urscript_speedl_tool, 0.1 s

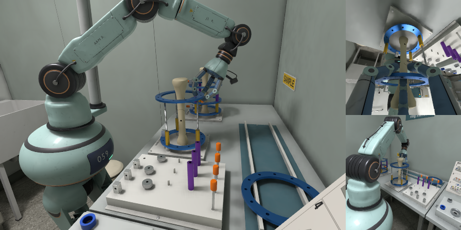R 97 174 712, -56 82 -12, -22 -29 -93, 24, tips 0 -20 146, 16 9 146, -18 10 146. Base. Camera 349, -2 33 94, 100 6 0

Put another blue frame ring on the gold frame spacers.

speedl(in_tool([0.010, -0.004, -0.011, 0.00, 0.00, 0.00]), a=5)
rq_move(209)
set_thumb([0.000, 0.000, 0.000])
set_index([0.000, 0.000, 0.000])
set_middle([0.000, 0.000, 0.000])
set_base([0.000, 0.000, 0.00])
